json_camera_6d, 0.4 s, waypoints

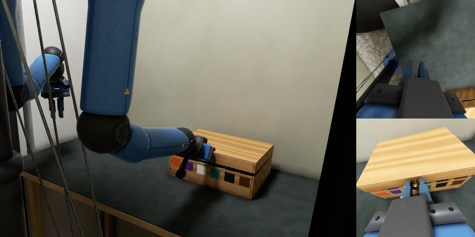R 101 133 1037, 40 32 86, 86 18 -47, 21. L -471 -14 1173, -4 96 27, 80 -13 59, 18. Base. Camera 527, 4 -96 -27
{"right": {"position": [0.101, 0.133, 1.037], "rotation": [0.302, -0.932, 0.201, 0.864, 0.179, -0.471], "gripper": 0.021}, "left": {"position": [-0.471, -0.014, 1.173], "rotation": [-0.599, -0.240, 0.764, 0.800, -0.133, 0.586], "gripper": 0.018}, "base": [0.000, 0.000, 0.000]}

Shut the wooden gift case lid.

{"right": {"position": [0.100, 0.141, 1.037], "rotation": [0.303, -0.929, 0.212, 0.864, 0.174, -0.473], "gripper": 0.013}, "left": {"position": [-0.471, -0.014, 1.173], "rotation": [-0.599, -0.240, 0.764, 0.800, -0.133, 0.586], "gripper": 0.018}, "base": [0.000, 0.000, 0.000]}
